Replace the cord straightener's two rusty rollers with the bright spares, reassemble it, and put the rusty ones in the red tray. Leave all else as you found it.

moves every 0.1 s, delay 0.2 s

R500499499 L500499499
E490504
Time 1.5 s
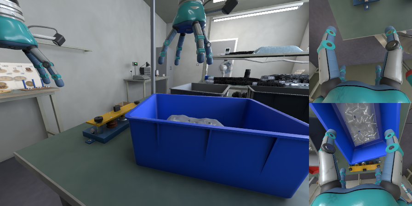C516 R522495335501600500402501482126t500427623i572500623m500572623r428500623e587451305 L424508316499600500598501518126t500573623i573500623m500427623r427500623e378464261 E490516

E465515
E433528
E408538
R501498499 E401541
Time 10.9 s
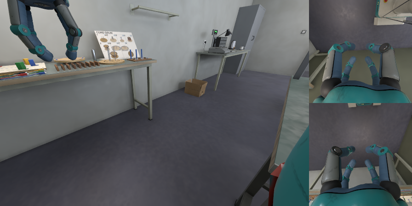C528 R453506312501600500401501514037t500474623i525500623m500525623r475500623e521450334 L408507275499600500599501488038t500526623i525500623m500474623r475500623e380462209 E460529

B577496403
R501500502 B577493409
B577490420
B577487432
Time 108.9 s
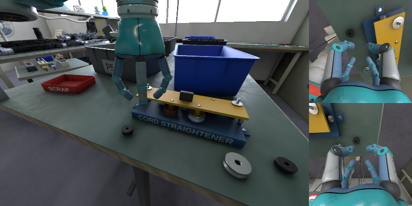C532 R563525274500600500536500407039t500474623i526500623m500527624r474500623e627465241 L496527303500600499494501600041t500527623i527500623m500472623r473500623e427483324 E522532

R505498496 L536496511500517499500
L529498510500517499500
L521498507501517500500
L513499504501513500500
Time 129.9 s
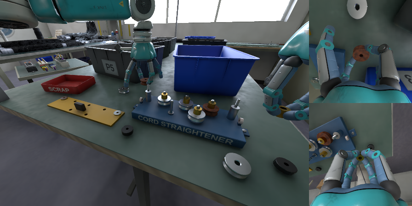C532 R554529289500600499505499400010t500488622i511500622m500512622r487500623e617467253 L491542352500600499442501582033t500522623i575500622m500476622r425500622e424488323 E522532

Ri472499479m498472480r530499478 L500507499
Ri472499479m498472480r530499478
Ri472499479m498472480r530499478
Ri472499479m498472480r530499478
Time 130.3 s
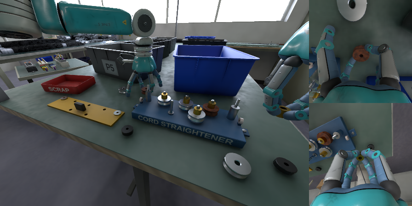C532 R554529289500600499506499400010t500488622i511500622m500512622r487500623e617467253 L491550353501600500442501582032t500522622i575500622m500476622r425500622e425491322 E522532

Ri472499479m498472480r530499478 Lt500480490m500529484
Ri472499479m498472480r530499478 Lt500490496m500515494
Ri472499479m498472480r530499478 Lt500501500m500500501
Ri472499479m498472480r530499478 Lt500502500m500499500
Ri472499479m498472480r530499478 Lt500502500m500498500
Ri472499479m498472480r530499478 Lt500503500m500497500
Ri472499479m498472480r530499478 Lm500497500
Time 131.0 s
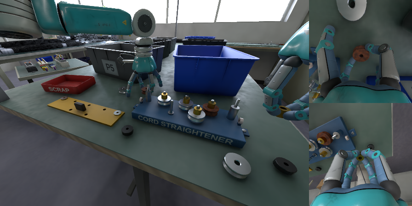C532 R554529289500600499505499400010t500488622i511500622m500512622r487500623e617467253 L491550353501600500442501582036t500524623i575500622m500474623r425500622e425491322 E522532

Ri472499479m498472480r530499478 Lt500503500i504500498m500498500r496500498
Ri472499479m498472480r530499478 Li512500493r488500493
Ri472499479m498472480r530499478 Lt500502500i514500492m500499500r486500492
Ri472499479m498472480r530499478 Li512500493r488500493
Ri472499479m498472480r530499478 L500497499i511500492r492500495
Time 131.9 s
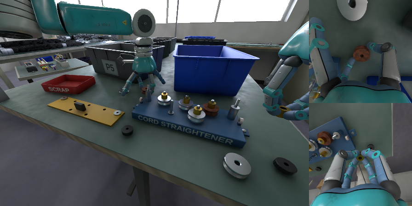C532 R554529289500600499505499400010t500488622i511500622m500512622r487500623e617467253 L491550352500600499442501582045t500529623i593500611m500471623r408500612e425491322 E522532

Rt499521486i472499479m498472480r530499478 L470482501500506500500
Rt499521486i472499479m498472480r530499478 L458489502500507500500
Rt499521486i472499479m498472480r530499478 L455495503500508500500
Rt499521486i472499479m498472480r530499478 L462498503500508500500
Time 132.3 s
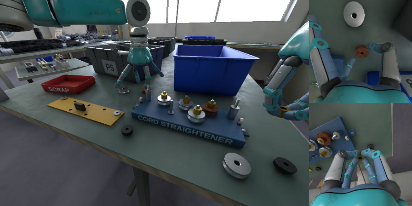C532 R554529289500600499505499400010t500488622i511500622m500512622r487500623e617467253 L485543353500600500446501584045t500529623i596500608m500471623r404500609e419487322 E522532

Rt499521486i472499479m498472480r530499478 L471498502500508500500
Rt499521486i472499479m498472480r530499477 L483498500500506500500
Rt499521486i472499479m498472480r530499477
Rt499521486i472499479m498472480r530499477
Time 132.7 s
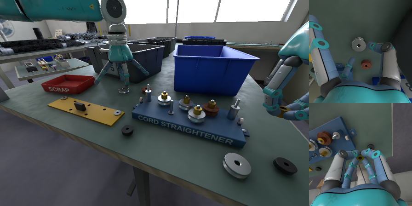C532 R554529289500600499505499400010t500488622i511500622m500512622r487500623e617467253 L470541354501600500456501590045t500529623i596500608m500471623r404500609e406485319 E522532

Rt499521486i472499479m498472480r530499478
Ri472499479m498472480r530499478
Ri472499479m498472480r530499478 L502504498
Rt499521486i472498479m498472480r530499477 L505513497
Rt499521486i472498479m498472480r530499477 L505519497
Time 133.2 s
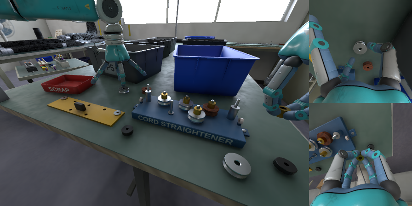C532 R554529289500600499505499400010t500488622i511500622m500512622r487500623e617467253 L468541354501600499458501591045t500529623i596500608m500471623r404500609e404485318 E522532

Ri472498479m498472480r530499478 L502519498
Ri472498479m498472480r530499478 L500513498
Ri472498479m498472480r530499478 L499505499
Rt499521486i472498479m498472480r530499477
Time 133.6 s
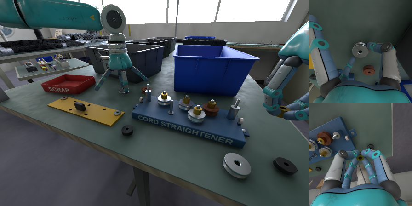C532 R554529289500600499505499400010t500488622i511500622m500512622r487500623e617467253 L470549353501600499458501591045t500529623i596500608m500471623r404500609e406488318 E522532

Rt499521486i472498479m498472480r530499477
Ri472498479m498472480r530498478
Ri472498479m498472480r530498478 Lt500496500m500505500
Ri472498479m498472480r530498478
Rt499521486i472498479m498472480r530498477 Lt500496500
Rt499521486i472498479m498472480r530498477 Lt500501500m500505500
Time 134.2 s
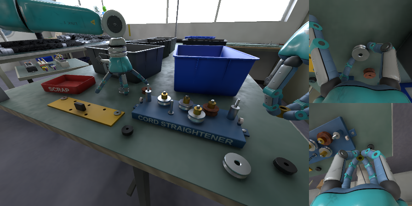C532 R554529289500600499505499400010t500488622i511500622m500512622r487500623e617467253 L469550353501600499458501591045t500529623i596500608m500471623r404500609e406489318 E522532

Ri472498479m497472480r530498478 Lt500501500m500505500
Ri472498479m497472480r530498478 Lt500499500m500501500
Rt499521486i472498479m497472480r530498477 Lt500490497i498500502m500512495r502500502
Rt499520486i472498479m497472480r530498477 Lt500482492i496500504m500524487r505500504
Rt499520486i472498479m497472480r530498477 Lt500477489i495500504m500531481
Rt499521486i472498479m497472480r530498477 Lt500479489i494500505r505500504
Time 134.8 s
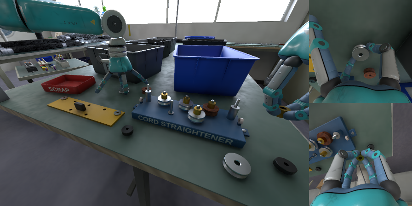C532 R554529289500600499505499400010t500488622i511500622m500512622r487500623e617467253 L469550353501600499458501591035t500526623i596500609m500477623r404500609e406489318 E522532

Rt499521486i472498479m497472480r530498477 L501492499500502500500t500478489i495500504r505500504
Rt499521486i472498479m497472480r530498477 L501483499500506500500t500479489i495500504r505500504
Rt499521486i472498479m497472480r530498477 L504470496500510500500i495500504r506500504
Rt499521486i472498479m497472480r530498477 L508461491500512500500r506500504
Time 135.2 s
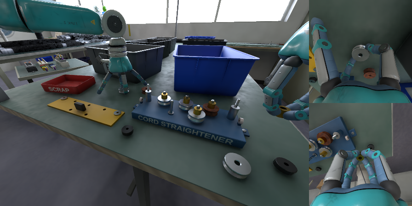C532 R554529289500600499505499400010t500488622i511500622m500512622r487500623e617467253 L470550353500600499459501591032t500524622i590500614m500478622r410500613e406489318 E522532

Rt499521486i472498479m497472480r530498477 L516459483500514500500r506500504
Rt499520486i472498479m497472480r530498477 L524464475500514500500r506500503
Rt499520486i472498479m497472480r530498477 L530473468500514500500
Rt499521486i472498479m497472480r530498477 L534482463500514500500
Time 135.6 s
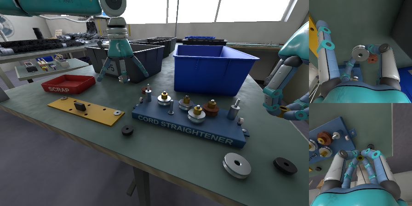C532 R554529289500600499505499400010t500488622i511500622m500512622r487500623e617467253 L473536350500600499475501597032t500524622i586500617m500478622r416500618e407482320 E522532

Rt499521486i472498479m497472480r530498477 L536489462500515500500r504500502
Rt499521486i472498479m497472480r530498477 L537494461499515500500
Rt499520487i472498479m497472480r530498477 L537497461499514500500
Rt499520487i472498479m497472480r530498477 L537498461500514500500
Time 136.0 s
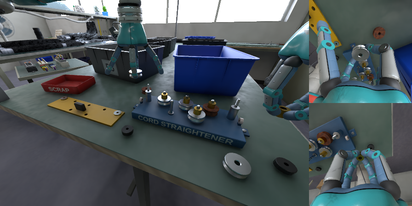C532 R554529289500600499505499400010t500488622i511500622m500512622r487500623e617467253 L487528335500600500497500600032t500524622i585500617m500478622r421500620e416481323 E522532

Rt499521486i472498479m497472480r530498477 L535500463500514500500
Rt499521486i472498479m497472480r530498477 L532501466500514499500
Rt499521486i472498479m497472480r530498477 L524505473500514499500
Rt499520487i472498479m497472480r530498477 L515509483500515500500
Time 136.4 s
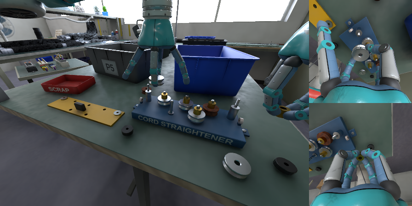C532 R554529289500600499505499400010t500488622i511500622m500512622r487500623e617467253 L503527319500600499518501598032t500524622i585500617m500478622r424500622e431482324 E522532

Rt499520487i472498479m497472480r530498477 L507508492500511500500
Rt499521486i472498479m497472480r530498477 L502503497
Rt499521486i472498479m497472480r530498477
Rt499521486i472498479m497472480r530498477
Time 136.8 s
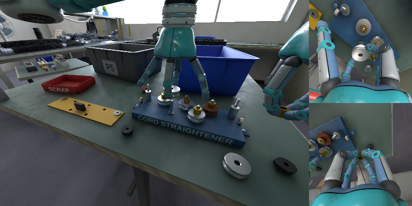C532 R554529289500600499506499400010t500488622i511500622m500512622r487500623e617467253 L510531311500600499537501593032t500524622i585500617m500478622r424500622e439484324 E522532

Rt499520487i472498479m497472480r530498477 Li502500499r498500499
Rt499520487i472498479m497472480r530498477 Li505500496r489500494
Rt499521486i472498479m497472480r530498477 Lr488500493
Rt499521486i472498479m497472480r530498477 Li505500496r490500494
Rt499521486i472498479m497472480r530498477 Lr492500494
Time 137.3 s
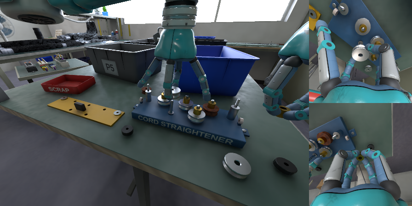C532 R554529289500600499505499400010t500488622i511500622m500512622r487500623e617467253 L510531311500600499537501593032t500524622i587500616m500478622r421500621e439485324 E522532

Rt499520487i472498479m497472480r530498477 Lr492500494
Rt499520487i472498479m497472480r530498477 Li505500496r494500495
Rt499521487i472498479m497472480r530498477
Rt499521487i472498479m497472480r530498477
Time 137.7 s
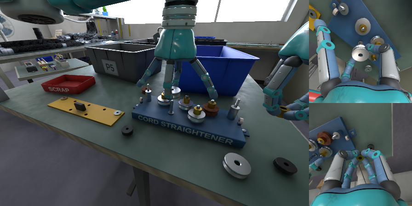C532 R554529289500600499505499400010t500488622i511500622m500512622r487500623e617467253 L510531311500600499537501593032t500524622i589500615m500478622r410500613e439485324 E522532

Rt499521486i472498479m497472480r530498477
Rt499521486i472498479m497472480r530498477
Rt499521486i472498479m497472480r530498477
Rt499521486i472498479m497472480r531498477
Rt499521486i472498479m497472480r531498477
Rt499521486i472498479m497472480r531498477 L500500499
Rt499521486i472498479m497472480r531498477 L500503498
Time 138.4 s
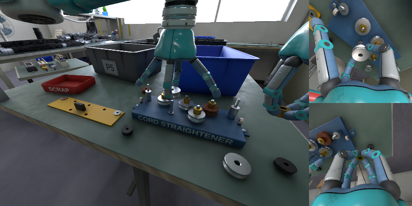C532 R554529289500600499505499400010t500488623i511500623m500512622r487500623e617467253 L510531311500600499537501593032t500524622i591500613m500478622r406500610e439485324 E522532

Rt499521486i472498479m497472480r531498477 L500505498
Rt499521486i472498479m497472480r531498477 L500505498
Rt499521486i472498479m497472480r531498477 L500504499
Rt499521486i472498479m497472480r531498476 L500504499
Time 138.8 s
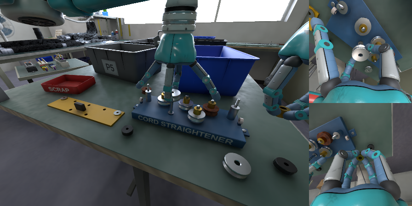C532 R554529289500600499505499400010t500488623i511500623m500512622r487500623e617467253 L511533311500600499537501593032t500524622i591500613m500478622r406500610e439486324 E522532

Rt499521486i472498480m497472481r531498477 L499504499
Rt499521486i472498480m497472481r531498477 L499504499
Rt499521486i472498479m497472480r531498476 L500505500
Rt499521486i472498479m497472480r531498477 L500507500
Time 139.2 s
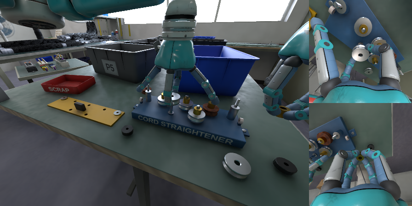C532 R554529289500600499505499400010t500488623i511500623m500512622r487500623e617467253 L511536311500600499537501593032t500524622i591500613m500478622r406500610e439487323 E522532

Rt499521486i472498479m497472480r531498477 L499509500
Rt499521486i472498479m497472480r531498477 L499510500
Rt499521486i472498479m497472480r531498477 L499511499
Rt499521486i472498479m497472480r531498476 L499510499
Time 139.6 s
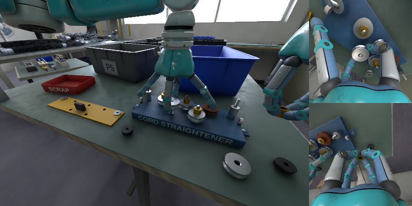C532 R554529289500600499505499400010t500488623i511500623m500512623r487500623e617467253 L511539311500600499537501593032t500524622i591500613m500478622r406500610e439489323 E522532

Rt499521486i472498479m497472480r531498476 L499506500
Rt499521486i472498479m497472480r531498477 L500502500
Rt499521486i472498479m497472480r531498477
Rt499521486i472498479m497472480r531498477
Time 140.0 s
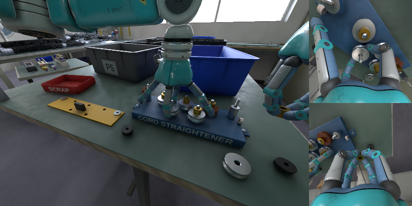C532 R554529289500600499505499400010t500488623i511500623m500512623r487500623e617467253 L511543311500600499537501593032t500524622i591500613m500478622r406500610e439491322 E522532

Rt499521486i472498479m497472480r531498476 Lt500480490i504500497m500529483
Rt499521486i472498479m497472480r531498476 Lt500490496i502500498m500515494
Rt499521486i472498480m497472480r531498477 Lt500501500i499500500m500500501
Rt499521486i472498480m497472480r531498477 Lt500502500m500499500
Rt499521486i472498480m497472480r531498477 Lt500503500i497500503m500498500
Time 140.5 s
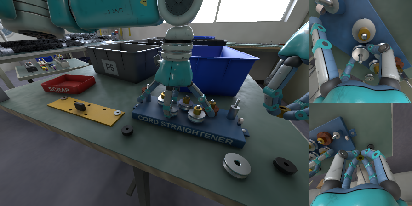C532 R554529289500600499505499400010t500488623i511500623m500512623r487500623e617467253 L511544311500600499537501593033t500524622i593500611m500478623r406500610e439491322 E522532

Rt499521486i472498479m497472480r531498477 Li499500501m500499499
Rt499521486i472498479m497472480r531498477 Li498500502
Rt499521486i472498480m497472480r531498477 Lt500499500i499500501
Rt499521486i472498480m497472480r531498477
